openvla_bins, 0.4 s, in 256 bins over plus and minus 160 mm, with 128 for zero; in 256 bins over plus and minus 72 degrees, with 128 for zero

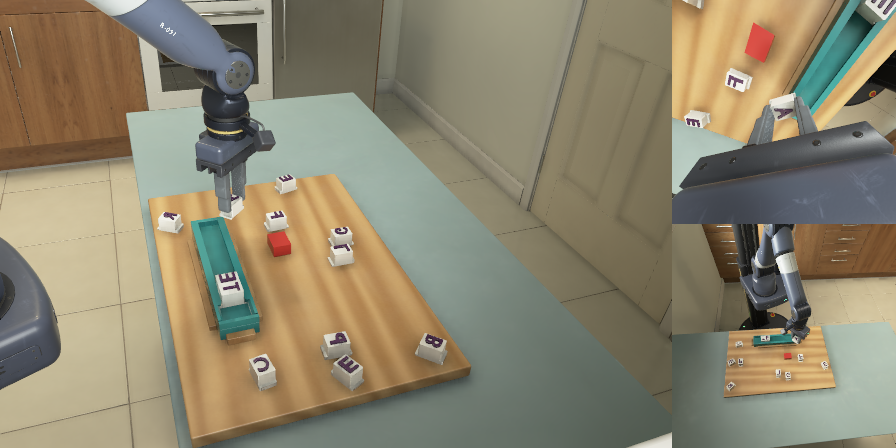R -173 -42 977, -5 83 56, -42 49 -76, 31. Base. Camera 623, 5 -83 -56

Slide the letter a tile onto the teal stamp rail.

136 156 86 131 69 88 51 128 128 128
